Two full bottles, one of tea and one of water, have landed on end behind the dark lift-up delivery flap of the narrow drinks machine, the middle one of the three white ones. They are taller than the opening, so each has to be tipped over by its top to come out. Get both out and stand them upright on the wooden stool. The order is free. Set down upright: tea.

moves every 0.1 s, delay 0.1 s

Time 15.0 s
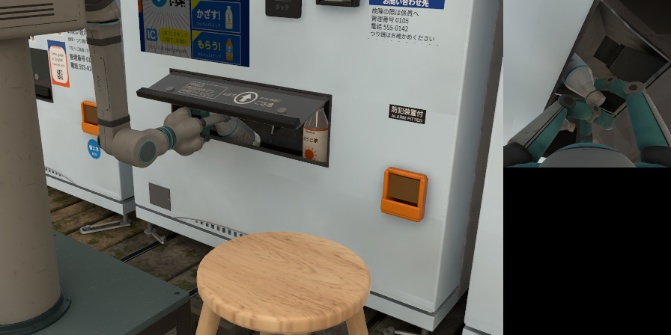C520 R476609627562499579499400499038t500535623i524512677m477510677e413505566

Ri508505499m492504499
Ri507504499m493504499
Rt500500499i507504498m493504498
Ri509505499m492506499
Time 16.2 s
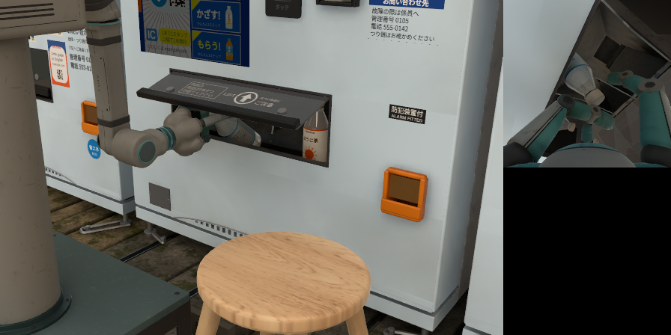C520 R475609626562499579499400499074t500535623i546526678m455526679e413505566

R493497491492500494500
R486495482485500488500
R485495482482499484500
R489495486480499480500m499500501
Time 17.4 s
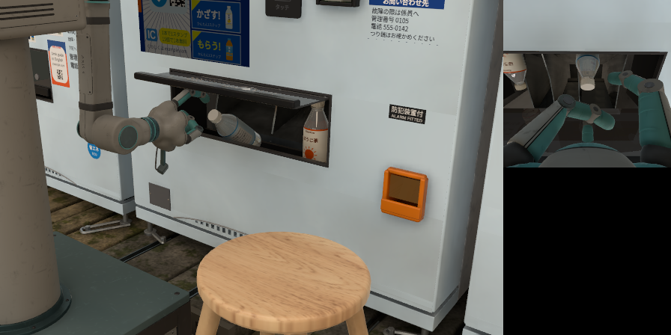C520 R467606616561510579435450557075t500535623i546527679m454529679e410493570

Rm498497500
Rt500487520i488493500m511490502
R500500500499500501500t500451547i499499500m502496502
R501499501498499501500t500422552
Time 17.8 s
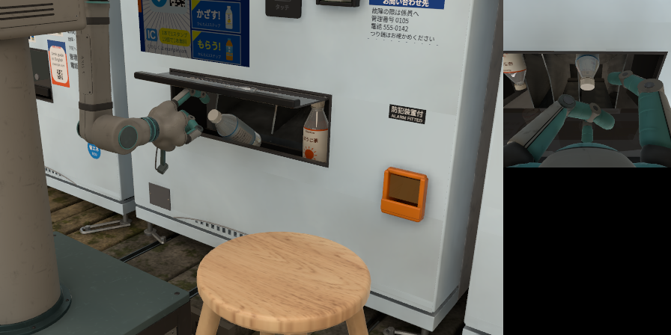C520 R467606616561510578435450557071t500533627i545526679m456526678e410494570

R502499503498499502500m496502500
R502499504497500503500t500459512m495503501
R505500507496500503500t500484501m495503500
R509501512495500504500t500493500m495503500
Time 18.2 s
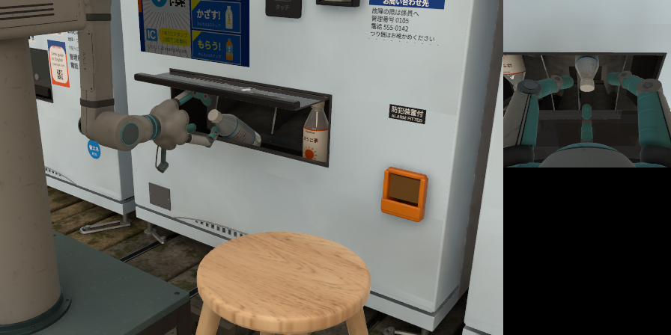C520 R468606617560514579436450558075t500457678i545525679m458523679e411491570

R513503517494500505500m496503500
R515504519492500506500t500497501m497503500
R515505519491500507500
R515505520491500507500m497502499
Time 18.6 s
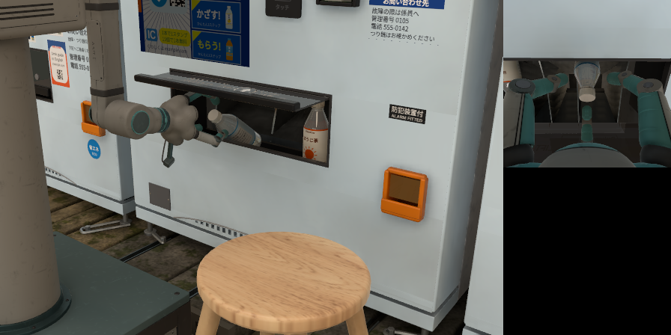C520 R472608623559524577439452562083t500450678i545526679m455525680e414486571

R514507518491500506500
R513507517492500506500m500500499
R511507514494500505500m502499500
R509505511496500504500
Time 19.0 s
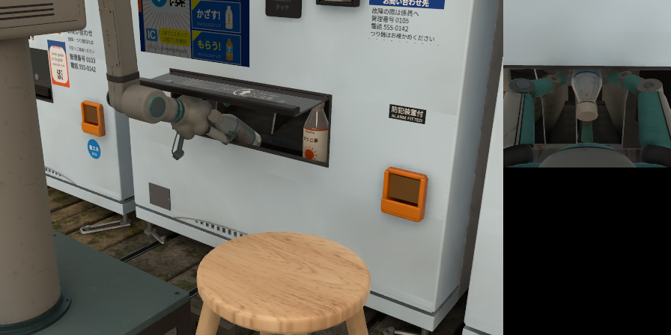C520 R479612631556537574443454568086t500449679i545526679m453527679e418481572

R505504507
R504503505498500501500
hold
hold
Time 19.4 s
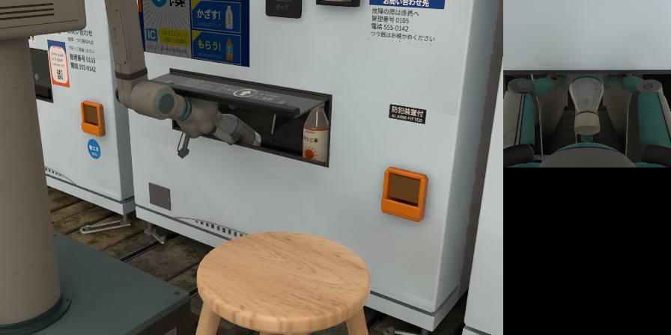C520 R481614635555540573444454568083t500449679i542527679m455526679e419482572

R500501500i504497500
Ri505497500
Rt500505500i499494500m504497500
Ri498495500
Rt500505500i497496500m504498500
Rt500505500i497496500m504498500
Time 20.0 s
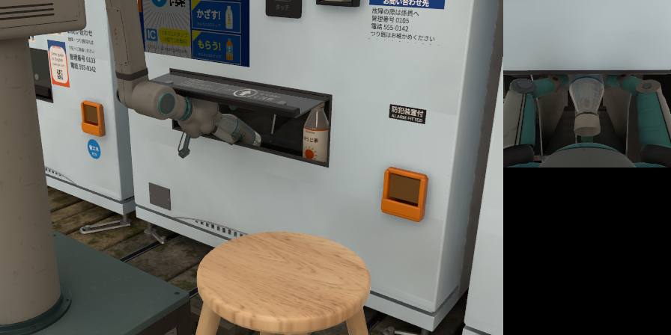C520 R482614635555540573444454568077t500452679i540525679m458524679e419482572

Rt500505500i497497500m504498500
Rt500505500i497497500m504498500
Rt500501500i497497500m504498500
Ri502499500m504498500
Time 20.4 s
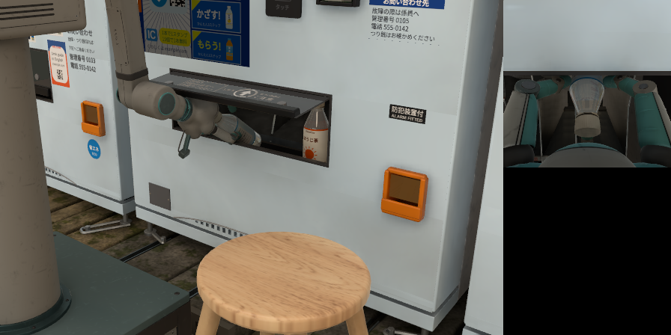C520 R482614635555541573444454569067t500457679i536523679m462522679e419482572

Rm504498500
Rm504498500
Rm504498500
Rt500505498i495496498m505497498
Rt500517495i482488493m518489492
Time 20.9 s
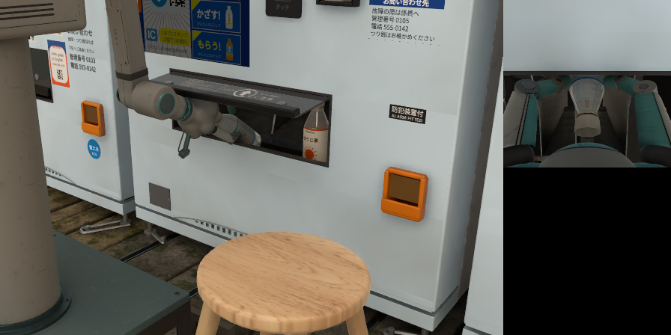C520 R482614635555541573444454569064t500457679i537523678m467520679e419482572

Rt500527489i470481484m530482483
Rt500529488i467479482m534480480
R499497499501500499500
R498493497505500496500
R495490494509501493500
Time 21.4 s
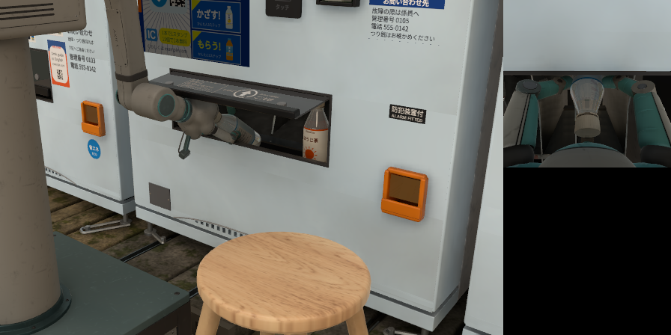C520 R481614635556538574443454568059t500460678i535521678m469519678e419482572

R493487492511501491500m531481481
R490485488513500490500
R487485482513500490500i467482483
R483488474512500491500
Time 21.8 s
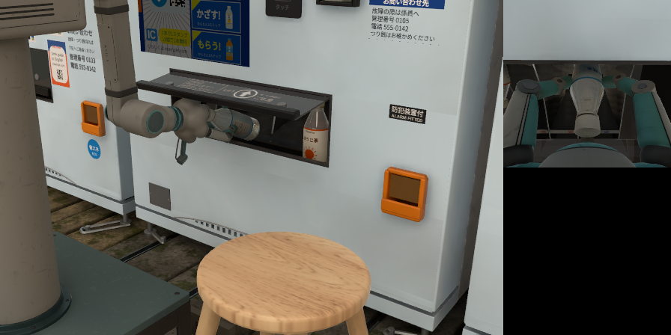C520 R478608630560518578437451560059t500459678i535520678m469519678e416490571

R480490469510500492500
R478492463508500494500
R477493460506500496500
R476494456502500499500
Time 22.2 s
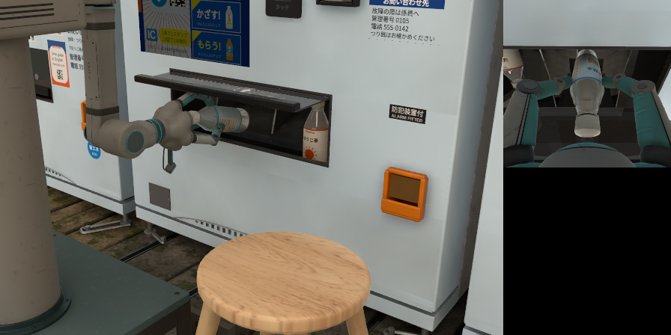C520 R469604616561503579432450554059t500459678i535520678m469519678e412496568

R477493456498500501500
R480493456494500504500
R484492456490500508500i466483483m531480481
R490491458488500510500
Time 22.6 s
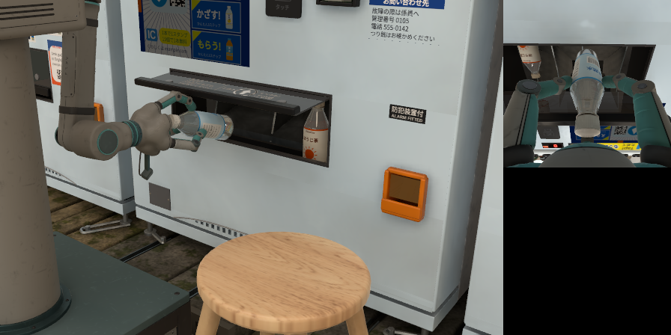C520 R459602596561511579435451557059t500459678i535520678m469519678e408493568

R496490463487500510500
R500490471489500508500
R502491479492500506500
R502494490496500503500
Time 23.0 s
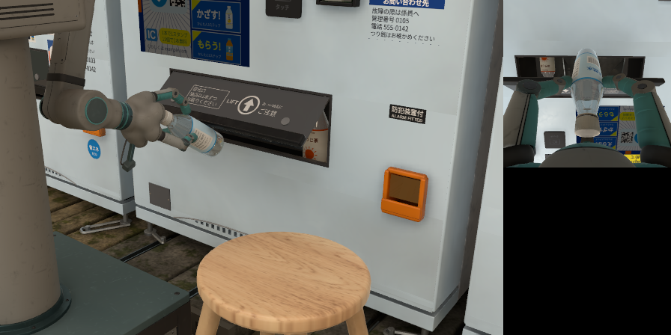C520 R457599581557535574442453567059t500460678i535521678m469518679e414477567

R502497497499500501500
hold
R500500500
R501498499500500500500
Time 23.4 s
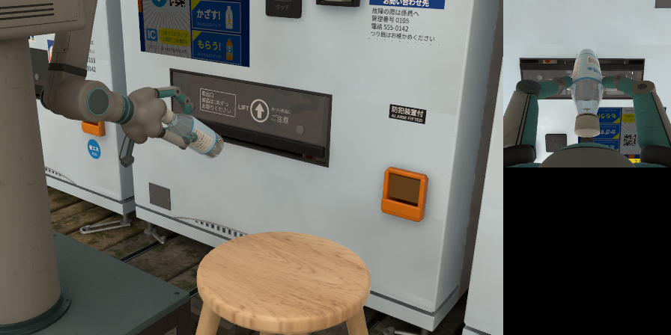C520 R458599579556538573443454568059t500460678i534521678m468518679e417472565

R507493489496501503500
R514488478491502507500
R519485469487503510500
R523485463485504512500
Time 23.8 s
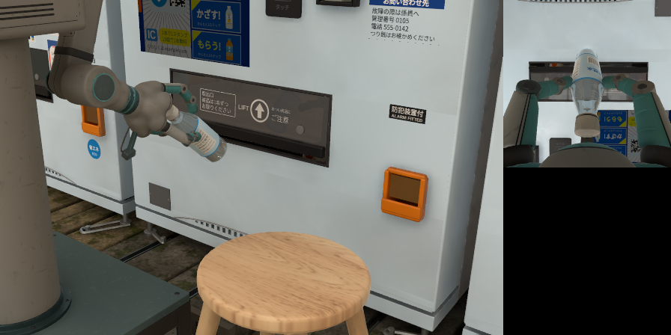C520 R462596573554550568448457574059t500460678i534521678m468518679e424463562

R525485459485504513500
R526486458486504513500
R527486456486505513500
R529487452487505512500i467483483m532480479
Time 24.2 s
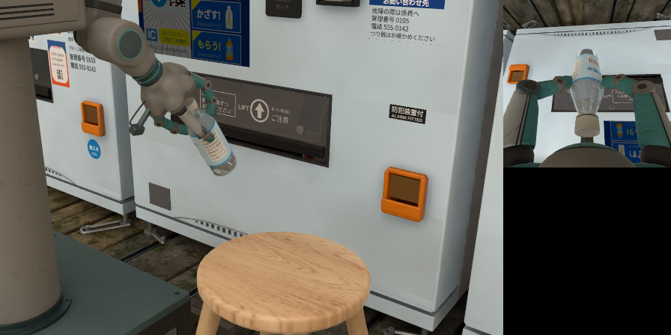C520 R472591555546573551460465585059t500460678i534521678m468518679e440437543

R531487448488505512500
R533486445488506511500
R535486444489506510500
R535487443491506510500
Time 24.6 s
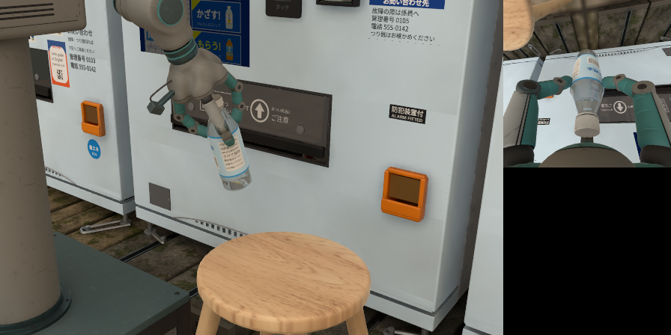C520 R486586532535588534473475593059t500460678i534521678m468518678e445420522

R535488443491506509500
R534490445492506508500
R531492449494505507500
R528494454495505505500
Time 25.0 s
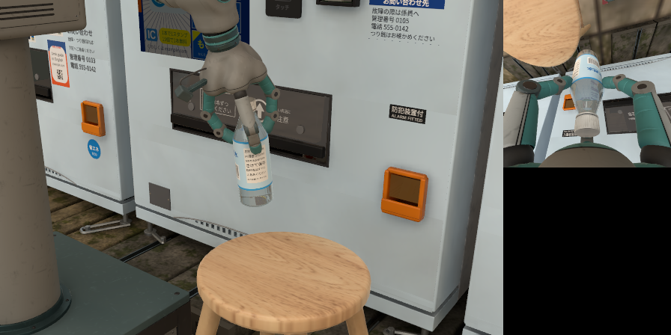C520 R500583507524595521483483597059t500460678i534521678m468518678e449413504

R525496459496504503500
R522499464497503502500
R520500468498503501500
R518501471499503501500
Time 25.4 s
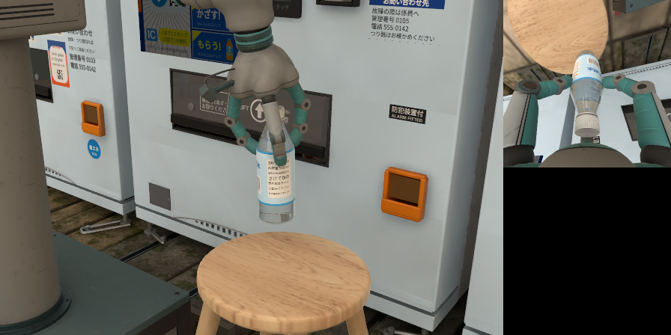C520 R510583490520597514490488599059t500460678i534521678m468518678e455414490

R518501472499503501500
R516502473499503501500
R515502475499502501500
R515503475500502501500
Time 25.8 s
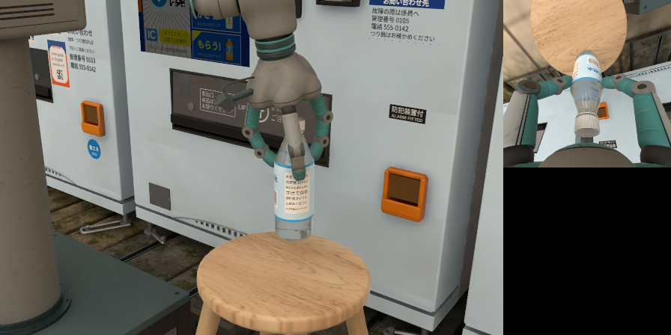C520 R517584478518598512494489599059t500460678i534521678m468518678e458417479

R515505474500503500500
R514507475500503500500
R512508479
R510509483500501500500
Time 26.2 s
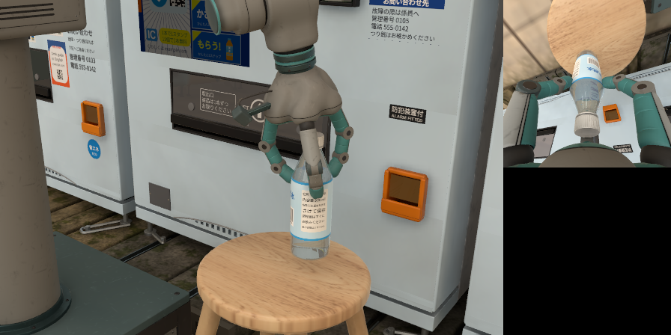C520 R523588467518598511498489599059t500460678i534521678m468518678e459423469

R508509487i468482483m533481479
R505507492500501500500
R502503496
hold
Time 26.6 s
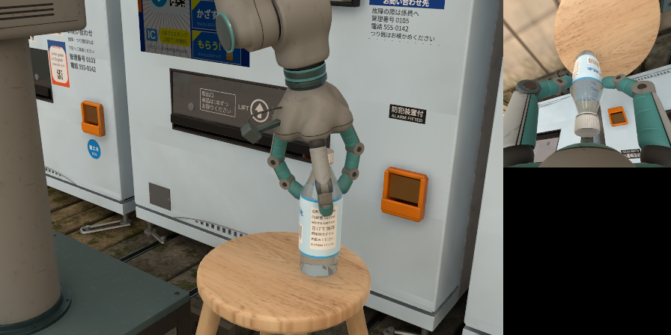C520 R526592462518598511500489599059t500460678i534521678m468518678e461429465

hold
hold
hold
R501500500499500501500
R501501500499500502500
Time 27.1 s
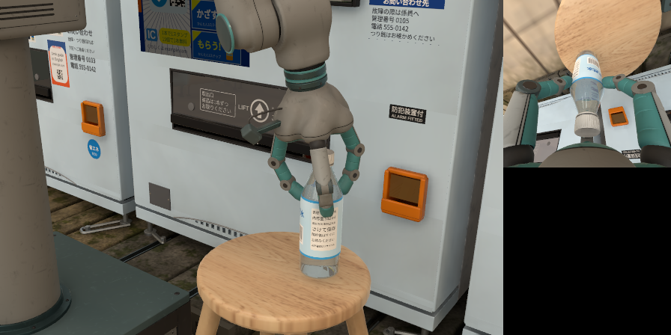C520 R526592462518598511500489599059t500460678i534521678m468518678e461429465

R501502500499500502500
R500502500
R500502501500500501500
R500503500
